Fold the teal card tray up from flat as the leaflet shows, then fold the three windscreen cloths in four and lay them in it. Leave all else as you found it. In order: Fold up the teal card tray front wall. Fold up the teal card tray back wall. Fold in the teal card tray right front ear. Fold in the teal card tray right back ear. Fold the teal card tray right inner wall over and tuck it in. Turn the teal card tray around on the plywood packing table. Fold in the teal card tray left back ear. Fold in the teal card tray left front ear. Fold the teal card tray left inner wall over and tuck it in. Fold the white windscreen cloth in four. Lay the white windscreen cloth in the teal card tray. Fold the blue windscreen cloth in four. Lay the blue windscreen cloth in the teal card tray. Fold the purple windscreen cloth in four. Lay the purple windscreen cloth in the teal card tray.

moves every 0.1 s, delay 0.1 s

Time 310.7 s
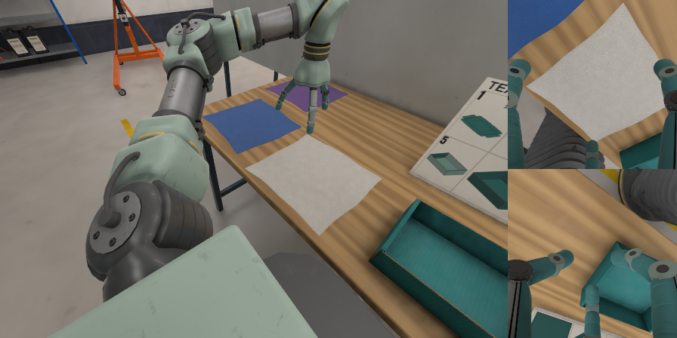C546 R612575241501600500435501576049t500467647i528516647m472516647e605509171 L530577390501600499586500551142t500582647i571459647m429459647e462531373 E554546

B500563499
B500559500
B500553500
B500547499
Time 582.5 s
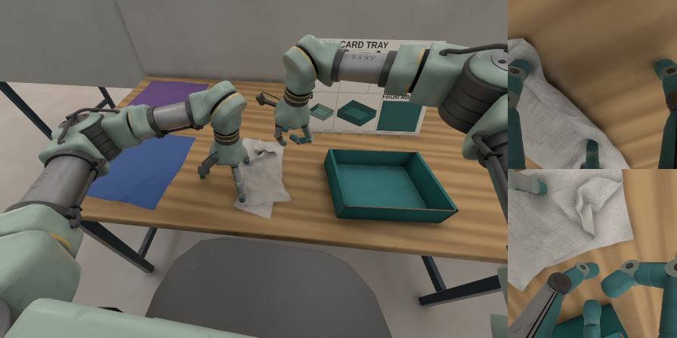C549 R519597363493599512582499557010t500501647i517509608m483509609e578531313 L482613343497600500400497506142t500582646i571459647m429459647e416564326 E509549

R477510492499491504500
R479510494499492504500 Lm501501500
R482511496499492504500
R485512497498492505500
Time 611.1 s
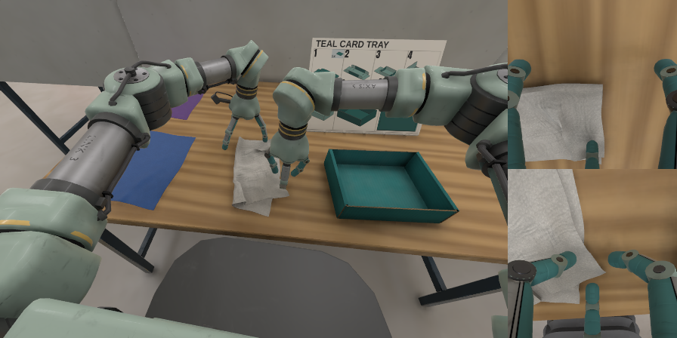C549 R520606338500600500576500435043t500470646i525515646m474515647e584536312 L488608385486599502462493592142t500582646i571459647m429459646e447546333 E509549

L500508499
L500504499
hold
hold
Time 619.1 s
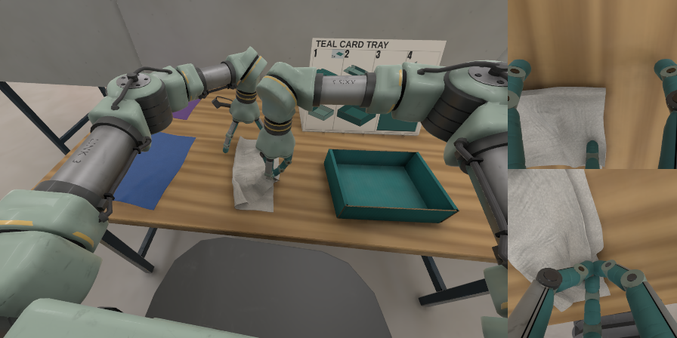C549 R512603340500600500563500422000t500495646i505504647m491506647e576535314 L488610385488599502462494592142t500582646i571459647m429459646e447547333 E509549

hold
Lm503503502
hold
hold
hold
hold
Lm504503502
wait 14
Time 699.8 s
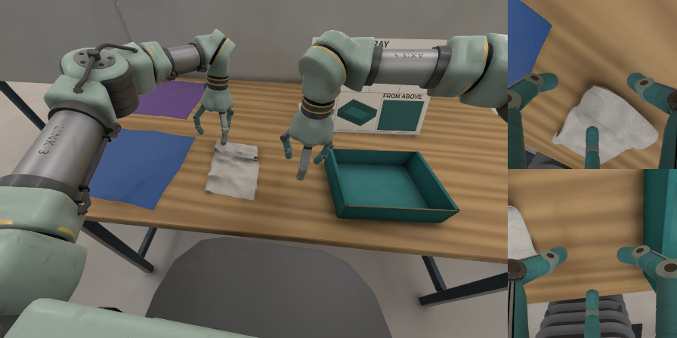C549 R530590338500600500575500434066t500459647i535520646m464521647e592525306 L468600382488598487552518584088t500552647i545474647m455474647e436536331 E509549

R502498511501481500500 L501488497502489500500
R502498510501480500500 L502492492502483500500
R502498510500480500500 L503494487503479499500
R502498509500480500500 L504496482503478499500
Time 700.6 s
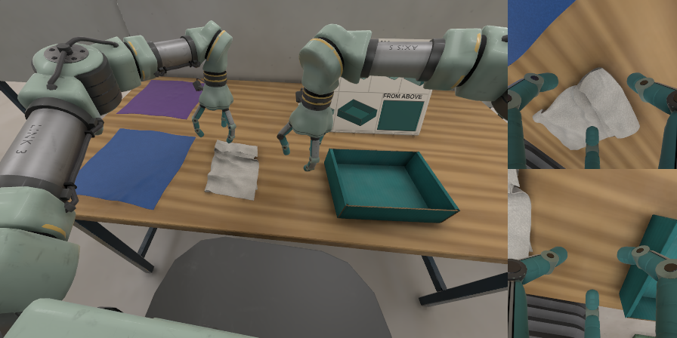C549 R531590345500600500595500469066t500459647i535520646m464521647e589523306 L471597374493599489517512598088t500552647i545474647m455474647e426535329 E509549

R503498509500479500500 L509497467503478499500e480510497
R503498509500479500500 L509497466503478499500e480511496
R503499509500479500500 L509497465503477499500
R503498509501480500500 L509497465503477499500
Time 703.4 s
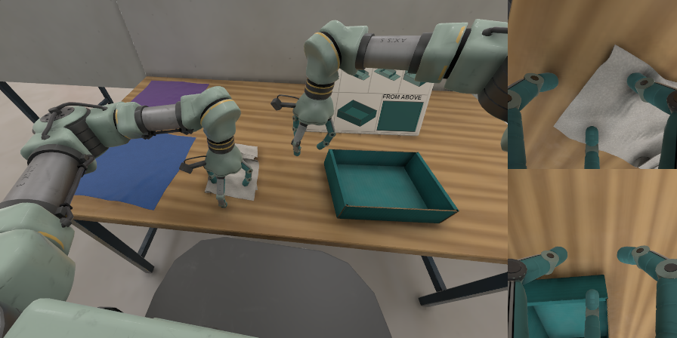C549 R535592357500600500561500579066t500459647i535520646m464521647e585522308 L481612333500600494418504558088t500552647i545474647m455474646e412560325 E509549

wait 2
Lt500499500
Lm499501500
Rt500511502i496499502m503498502
Rt500533502i491497507m510494506
Rt500553495i484495508m515491508 Lm499501501
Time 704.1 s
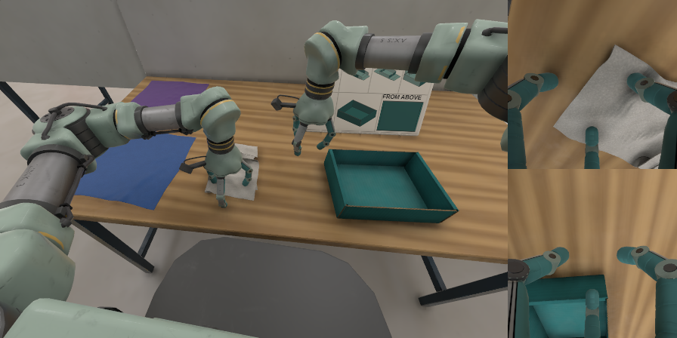C549 R535592357500600500561500579055t500471649i533520649m466519649e585523308 L480612333500600494418503558088t500552646i545474647m455473646e412560325 E509549

Rt500562482i479492506m516490506
Ri486495503m514491503
Lm498502501
Rt500506495i495498500m503498500
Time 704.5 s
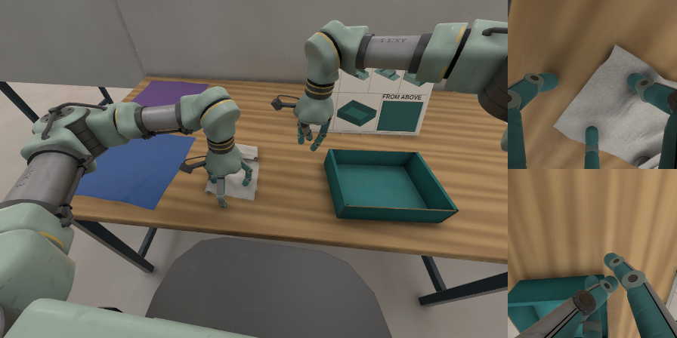C549 R535592357500600500561500579033t500531633i516514656m481510656e585523308 L480612333500600494418504558088t500552646i545474647m455474646e412560325 E509549

Rt500497502i495496497m505497496
Rt500484511i494494485m505498485
Rt500475514i499495467m503499467
Rt500478510i504498459m499502459
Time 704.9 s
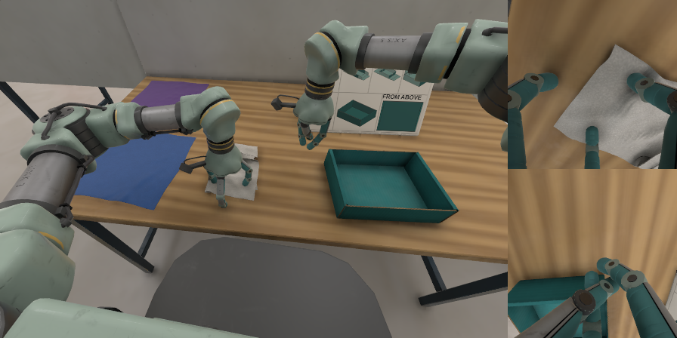C549 R535592357500600500561500579010t500520640i508506642m491505641e585523308 L481612333500600494418504558088t500552646i545474647m455474647e412560325 E509549

Rt500483507i508503470m494504468
Rt500483507m497505481
Rt500492503i503503492m497503496 Lt500499501
Rt500496501m497502498 Lm497502501
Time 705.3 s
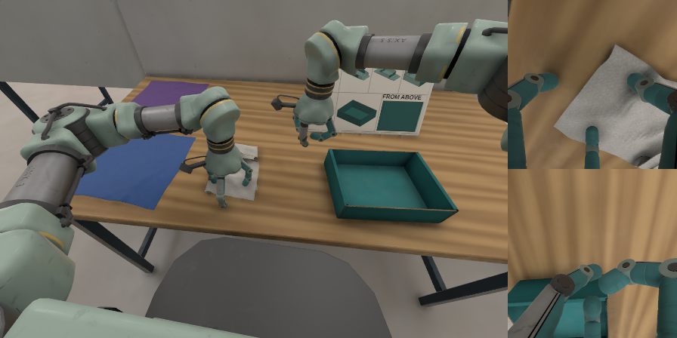C549 R535592357500600500561500579009t500502646i515508611m485509610e585523308 L481612333500600494418504558088t500552647i545474647m455474647e412560325 E509549

Ri501501497
R498499498500499500500 L501503497t500499500
R497500497500498500500m500500499 L503503494
R493502496500496500500 L507503490499501501500
R490504494500494500500 L510503485
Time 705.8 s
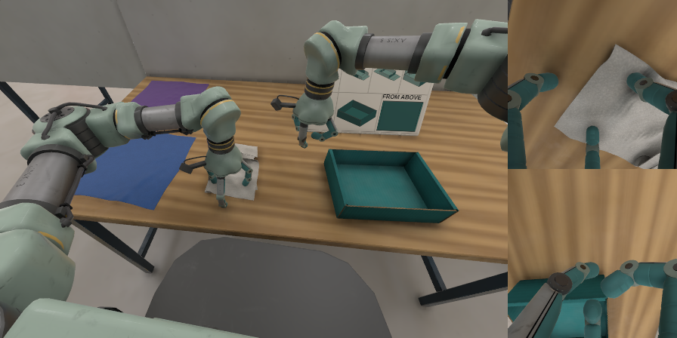C549 R534592356500600500560500580010t500501647i516509608m483510609e585523308 L481612332500600494418504558087t500552647i545474647m455476647e412560325 E509549

R488505493500492500500 L513503481m498498500
R486506492500491500500 L514503478499502501500m499496500
R486506491500491500500 L515503477m500494500
R486506491500491500500 L515503477m501494500
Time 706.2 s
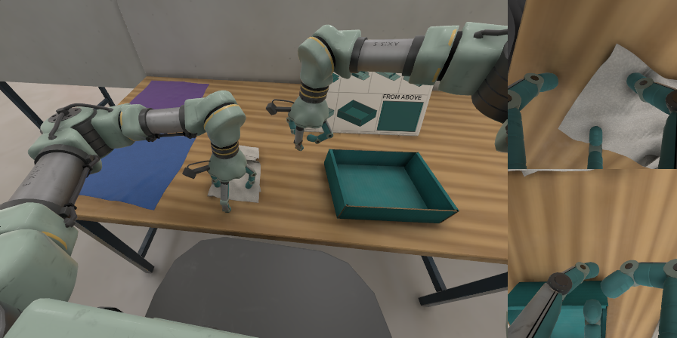C549 R531594355500600500554500584010t500500647i516509608m483510609e583523309 L484612328500600494419503558088t500552647i545474647m452478646e416561326 E509549

R486506491500491500500 L515503476m502495500
R486506491500491500500 L515502476498502501500t500498499m502496501
R485506492500491500500 L515502477
R486506492501492501500 L514502478m502497501
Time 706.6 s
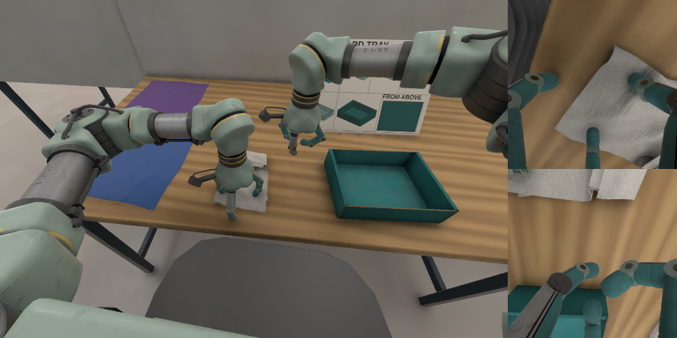C549 R526596352501600500546500589010t500500647i516509608m483510609e581524310 L489612322500600494420503559089t500552646i545474647m454474646e420562328 E509549

R489505493501493501500 L512502482
R492503494500495500500 L509502485499501501500m502497501
R495501496500497500500
Lt500500501
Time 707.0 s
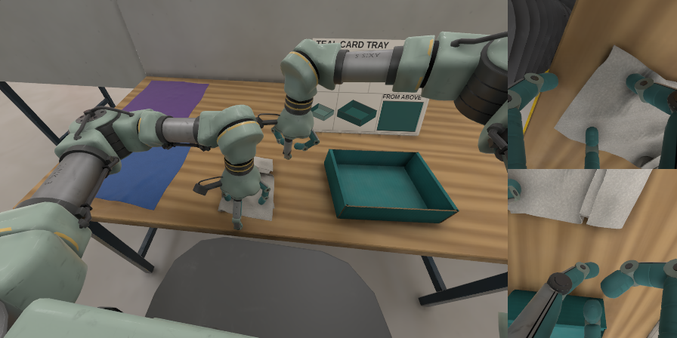C549 R523597350500600500539500592010t500500647i516509608m483510609e580525311 L492612317500600494420504560087t500551646i545474647m455473646e424563329 E509549

Lm501498501
R500499499 L501502497t500501501m501499501
L501503497499501501500
hold
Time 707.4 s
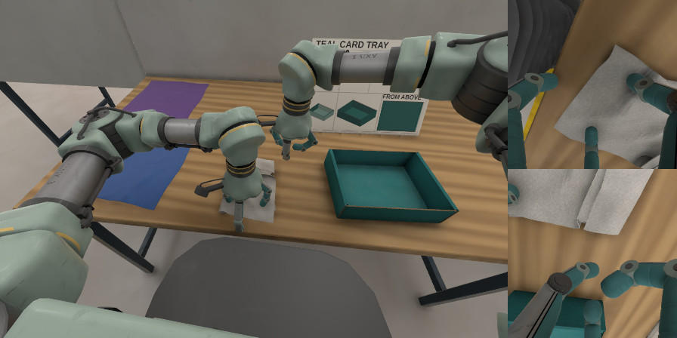C549 R522598350500600500539500592010t500500647i516509608m483510609e579525311 L493612316500600494420503560088t500552647i545474647m455473647e424563329 E509549

R500499499
R498499497499499500500
R494499495 L500504498
R487500491497498501500 L500505498
R481501487496497501500 Lm500499501
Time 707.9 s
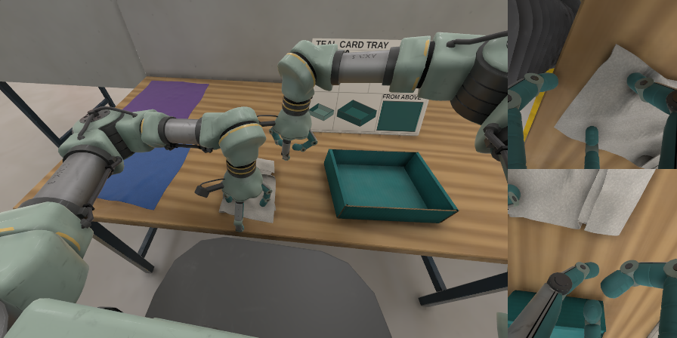C549 R522598350500600499538500592010t500500647i516509608m483510609e578525311 L493612316500600494420503560088t500552647i545474647m455474647e424563329 E509549

R476503485494496501500 L500506498m500499500
R475504484494495501500
R475505485494495501500
R477506486494495502500 Lt500499500m499499501
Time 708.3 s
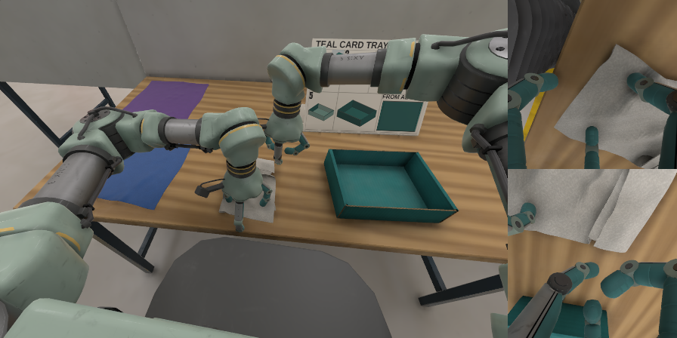C549 R515599346499600494534506594010t500500647i516509608m483510609e573526313 L493612316500600495420503560088t500552647i545474647m455473646e425563329 E509549

R480507487494495502500 Lm499500501
R482507489493496502500
R485508490493496502500
R487509492493496501500 L500505498
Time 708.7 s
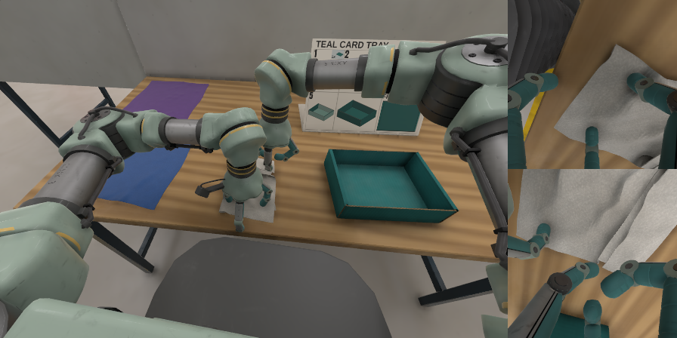C549 R508601342498599487530513595010t500500647i516509608m483510609e569529315 L493613317500600495420503560088t500552647i545474647m455473646e425563329 E509549

R490512494494496501500
R491515495494496502500
R493518497494496502500 Lt500499500
R494520497494496502500
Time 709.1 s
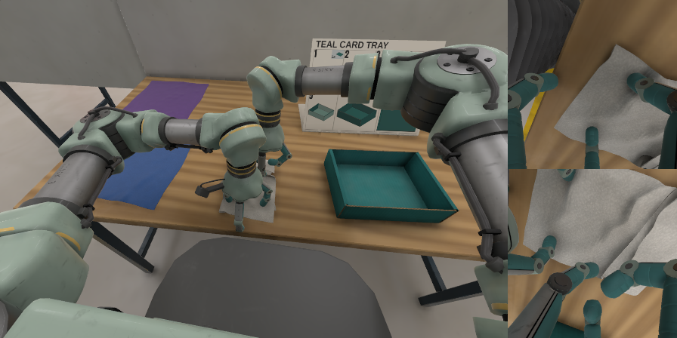C549 R505605340497598480525520595010t500500647i516509608m483510609e565533316 L493612316500600495420503560088t500552646i545474647m455473646e425563329 E509549

R495519497494496502500
R496518497494497502500
R497512498496497501500
R498508499499497501500
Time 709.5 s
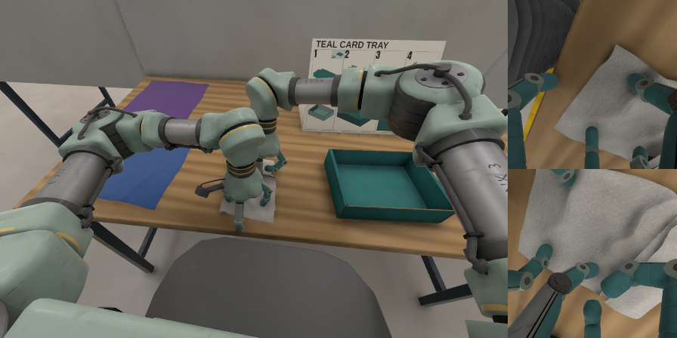C549 R503611339496596474521526594010t500500647i516509608m483510609e563538317 L493613316500600495420503560088t500552646i545474647m455473646e425563329 E509549

R499503502503498500500 Lm499501502
R501501505506498500500
R502500508508499499500
R503499511509498499500
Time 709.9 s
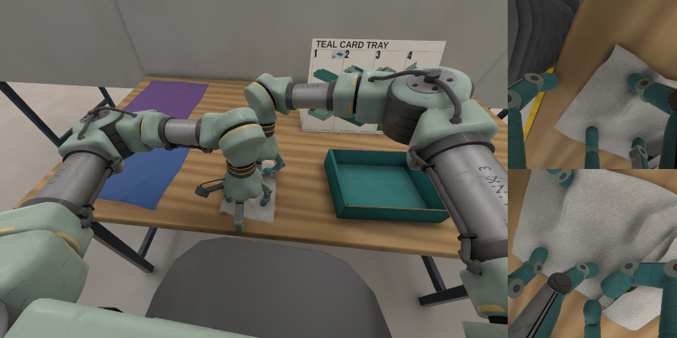C549 R503612340497597476519524595010t500500647i516509608m483510609e563538317 L493612316500600495420504560088t500552646i545474647m455474647e424564329 E509549

R503499513509499499500 Lm498501501
R503499515510498499500 Lt500499501
R503499515510499499500
R503499515510498499500
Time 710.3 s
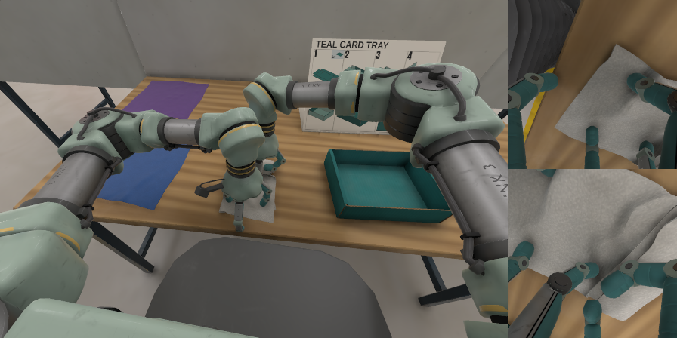C549 R504612344498599485518515597009t500500647i516509608m483510609e563537317 L493612316501600495420504560088t500552647i545474647m455474647e424564329 E509549

R503499514508499499500
R503499513506499499500
R502499513505499500500t500500499
R502500513504499500500
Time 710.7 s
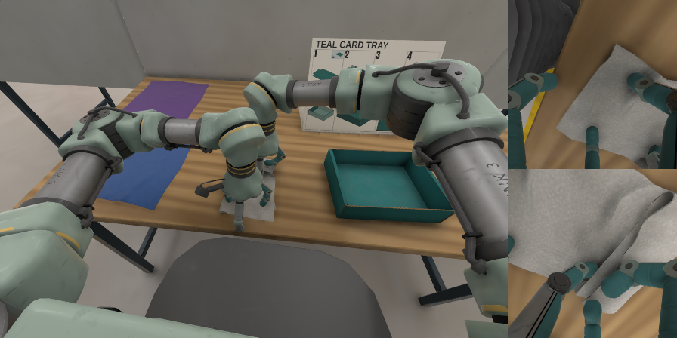C549 R504612349499600493517507598010t500499648i516509608m483510609e562536317 L493612317500600495420503560088t500552647i545474647m455474647e425563329 E509549

R502500512504499500500t500501499
R502500512503499499500t500502499 Lm498501500
R503500513504499499500
R503500513t500504498 Lt500498500
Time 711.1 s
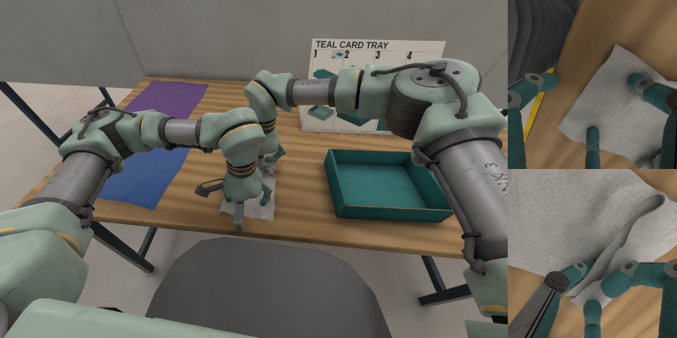C549 R505612353500600497515503599011t500497648i516509608m483510609e561536317 L493612317500600495420503560089t500552647i545474647m454475647e425563329 E509549

R503500513504499500500t500505498 Lm500499501
R503500514504499500500t500506497 Lm502498501
R503500515504499500500t500507497 Lt500499500m504497501
R503501515504499500500t500509496 Lm506496501
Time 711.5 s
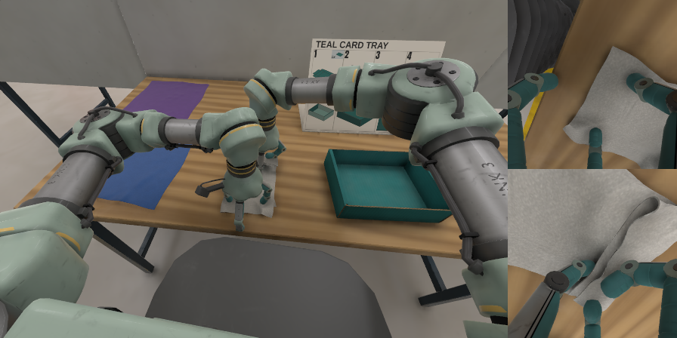C549 R505612356500600500514500599012t500496648i516509608m483510609e561536317 L493612317500600495420503560090t500551647i545474647m450477646e425564329 E509549

R503501514503499500500t500506497 Lm507496501
R503499512503499500500t500501499 Lm507496501
R503498512503499500500t500497501 Lm507496501
R503499512503500500500t500496502 Lt500501500m507497501
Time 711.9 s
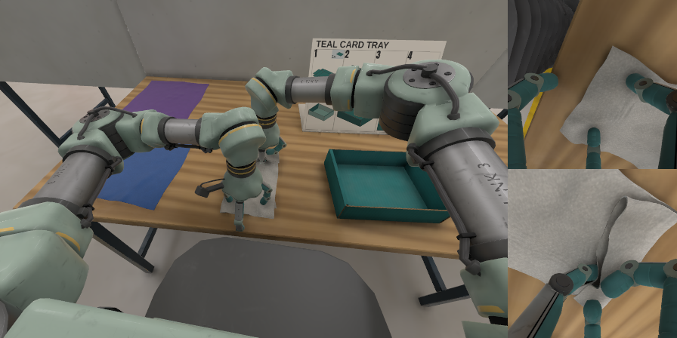C549 R506612361500600503513497599012t500504645i516509608m483510609e560536317 L493612317500600495420503560088t500551647i545474647m453474646e425563329 E509549

R503499513503500500500
R503499513503500500500
R503499514503500500500 Lm505500501
R503499513503500500500
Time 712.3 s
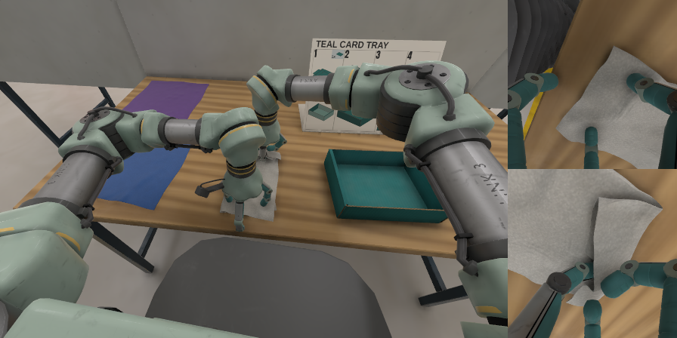C549 R507612365500600506513494599010t500500646i516509608m483510609e559537317 L493612317500600495420503560088t500552646i545474647m455472647e424564329 E509549

R503499514503500500500
R503499513503500500500 Lm504501500
R503499514
R504499514503500501500 Lm504502500
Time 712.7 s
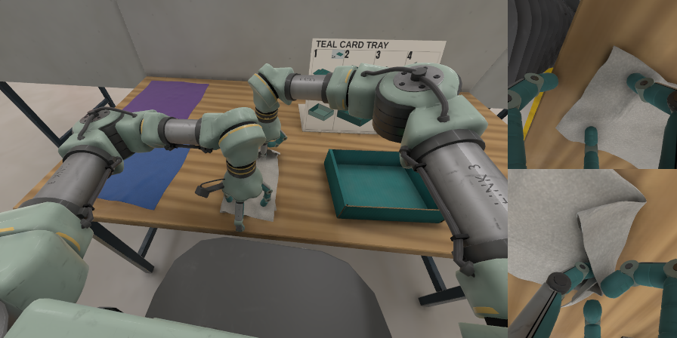C549 R507613369500600509513491599009t500500647i516509608m483510609e557538317 L493612317500600495420503560088t500552646i545474647m456472647e425564329 E509549

R504499514 Lm503502501
R504499513503500501500
R503499514503500500500
R503499515504500500500 Lm502502501
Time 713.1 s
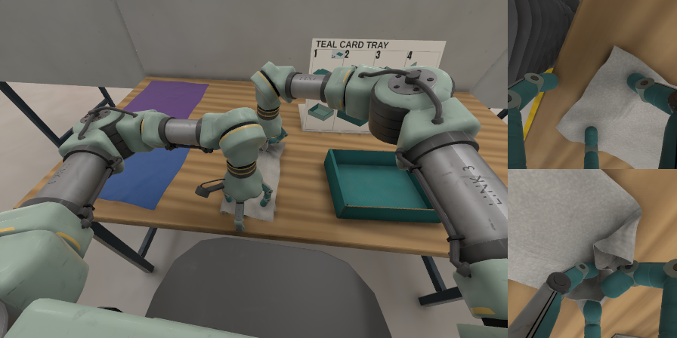C549 R508613374499599511513489598009t500500647i516509608m483510609e556539317 L493612317500600495420503560088t500552646i545474647m456473646e425563329 E509549

R503500516 Lt500500501m502503501
R504500517504500501500
R504500517
R505500517504500501500
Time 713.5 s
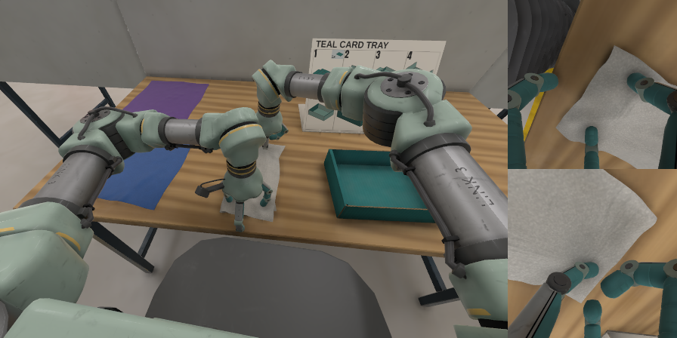C549 R509613379499599515513485598009t500500647i516509608m483510609e554540317 L493612316500600495420503560088t500552647i545474647m456473647e425563329 E509549

R504500517 Lm502503501
R505500517504500501500 Lt500499500
R505501517504500501500t500503499
R506502516504500501500t500505498 Lm505499501
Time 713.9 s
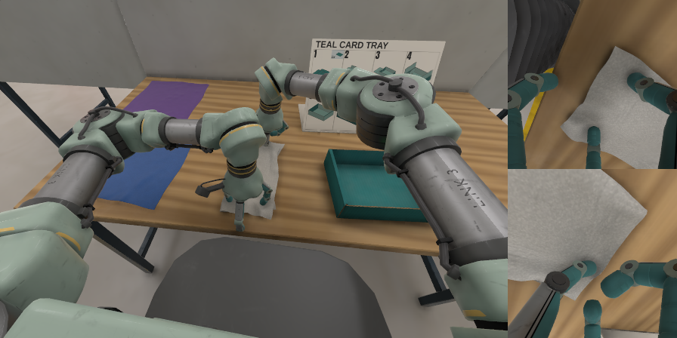C549 R510612384498598517514483598012t500496649i516509608m483510609e552542318 L493612317500600495420503560088t500552647i545474647m452477647e425564329 E509549

R506503513504500500500t500507497
R506503510504500500500t500509496 Lm508496500
R506500508504502500500t500510495 Lm510494500
R507496506503504501500t500512494 Lm512493500
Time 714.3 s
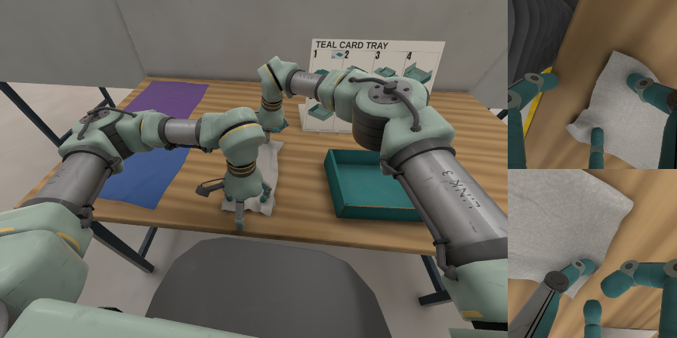C549 R510612387497598520514481597013t500494650i516509608m483510609e552543318 L493612318501600496420503560090t500551647i545474647m449479646e424564330 E509549

R508489504503505501500t500513493 Lm513493500
R509482502502506501500t500513493 Lm512493500
R506477497500506501500t500499500 Lm507497501
R507476496499507501500t500495503 Lm504499501
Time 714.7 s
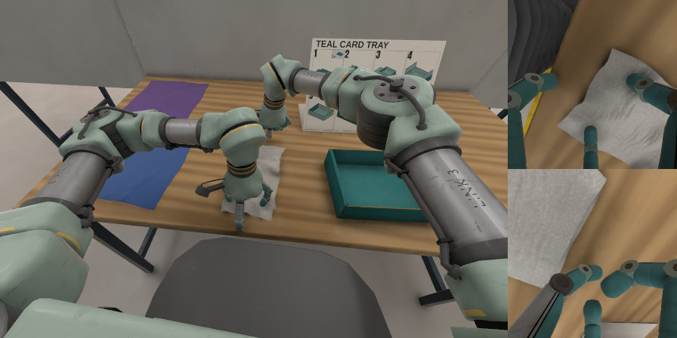C549 R512609388497597522519479596014t500506643i516509608m483510609e554540317 L493613317500600495420503560086t500551646i545474647m460471646e425563329 E509549

R505482496t500494503 Lt500501500m501500501
Lm500501501
Lm499501501
Lt500500501m498501501
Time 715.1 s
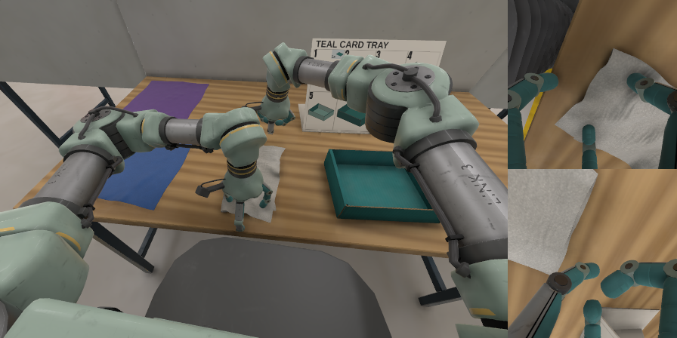C549 R514604388497598521524480595010t500500646i516509608m483510609e555537317 L493613317500600495420503560086t500552646i545474647m461472646e425563329 E509549

Lm497502501
Lm496502501
Lm495502501
R502497498499501500500 Lm494502501
R504493494498502500500 Lm493502501
R508488488497504500500 Lt500499500
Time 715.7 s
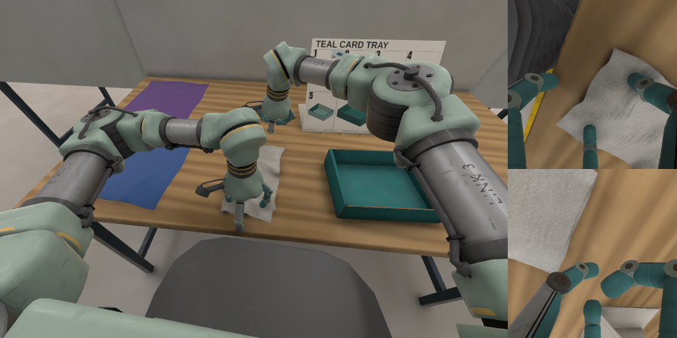C549 R514604387498598521524480595009t500500646i516509608m483510609e555537317 L493612316500600495421503561086t500553647i545474647m459473646e425563329 E509549

R512484482496506500500 Lm492503501
R515483476495507500500e523487496
R516483471495507500500 Lm492503501
R518484466495507500500 Lm492502501
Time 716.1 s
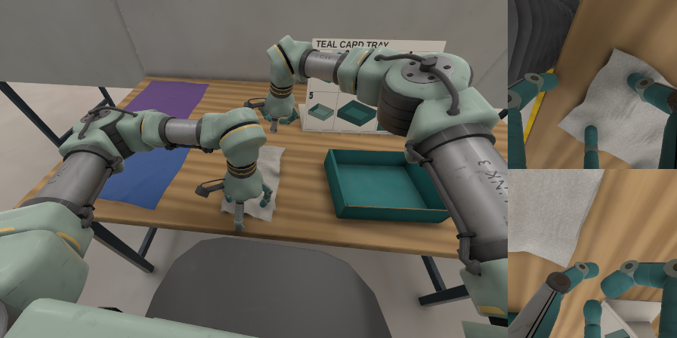C549 R517600383499598517530484594009t500500646i516509608m483510609e561532316 L493612316500600495421503561087t500553647i545474647m457474646e425563329 E509549

R519484463495507500500
R519486463495506501500
R516489468496505501500 Lt500498500m493502501
R512492476497504500500
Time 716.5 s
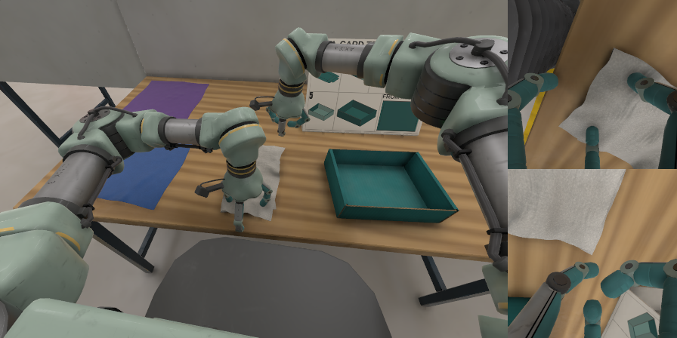C549 R523595372499599513536488593009t500500646i516509608m483510609e572527313 L493612316500600495421503561088t500553647i545474647m455474647e425563329 E509549

hold
R503497493 Lm493501501
hold
hold
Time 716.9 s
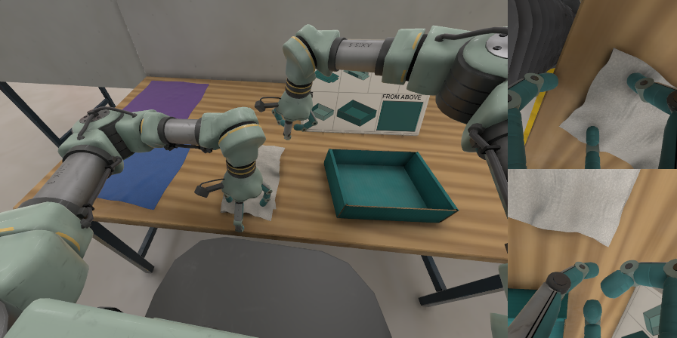C549 R525594368500599511538490592009t500500646i516509608m483510609e575525313 L493612316500600495421504561088t500552646i545474647m455474647e424563329 E509549

hold
hold
Lm494501501
R500500500
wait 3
L500503499t500500501i502499500m493500501
L500501499t500510501i509495500m484495500
L500496499t500521500i516491500m475489498
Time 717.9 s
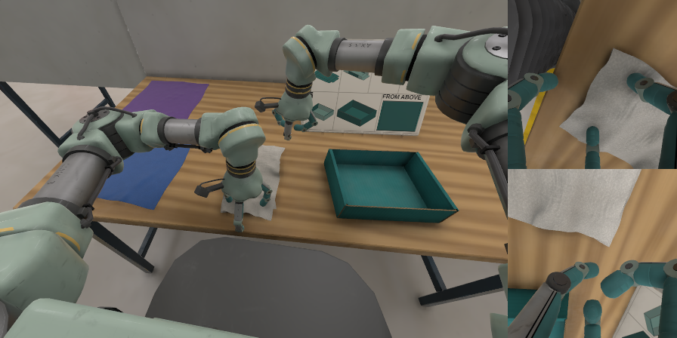C549 R525594368500599511538490592009t500500646i516509608m483510609e575525313 L493612316500600494421504561092t500553647i547473647m452474647e424563329 E509549

L500490498t500532497i521488500m467483495
L500486499t500531495i519489500m467480491
L500481498t500517497m484489495
L499481499500502500500t500502501m504499502
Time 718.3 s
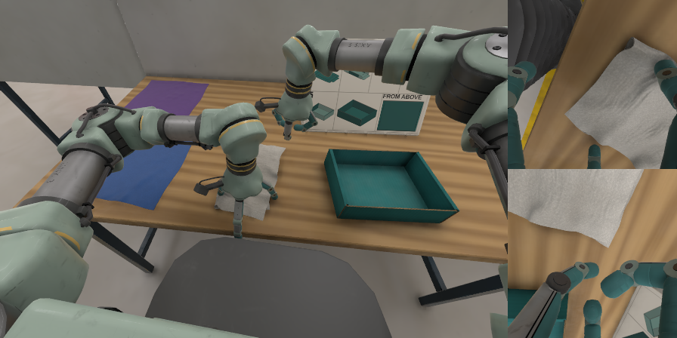C549 R525594368500599511538490592009t500500646i516509608m483510609e575525312 L493609316499600493420504561142t500587644i571459647m416455641e425561329 E509549

L497482501501503500500t500496503m512504506
L493484505501505500500t500495502m511504505
L488485510502506500500
L483485515502507500500
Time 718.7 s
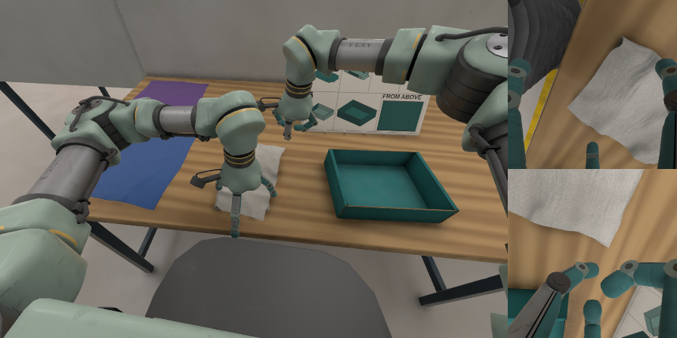C549 R525594368500599511538490592009t500500646i516509608m483510609e575525312 L491604317499600494423503564142t500582646i571459647m428459646e423557329 E509549

L479486520502507500500
L475486524502507500500
L473487527502508500500
L472488531502508499500
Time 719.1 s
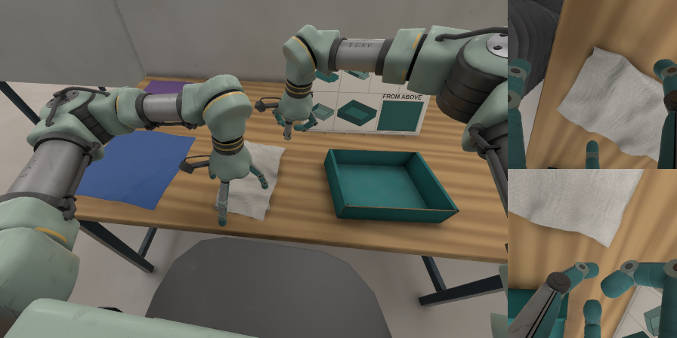C549 R525594367500599511538490592009t500500646i516509608m483510609e575525312 L484601324499600496428502569142t500582646i571459647m428459646e416552327 E509549

L471489532502508499500
L472490533502507499500
L474491533502507500500
L478493533503507500500
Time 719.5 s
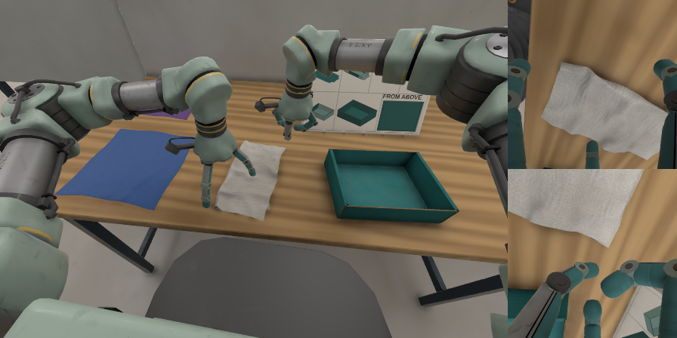C549 R525594367500599511538490592009t500500646i516509608m483510609e575525312 L476598334500600498434502575142t500582646i571459647m428459646e407548324 E509549

L482495532502508500500
L487497530502509501500
L490498529501510503500
L493498529501511504500
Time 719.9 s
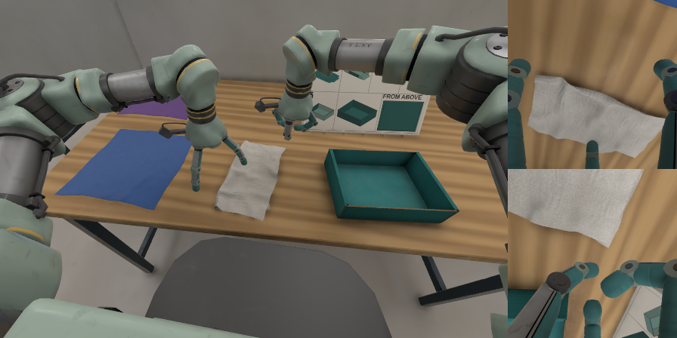C549 R525594368500599511538490592009t500500646i516509608m483510609e575525312 L471597344499600500441500581142t500582646i571459647m428459646e405545322 E509549

L495498530501512505500
L496498531501512505500
L497498531501512505500
L498498531501511505500
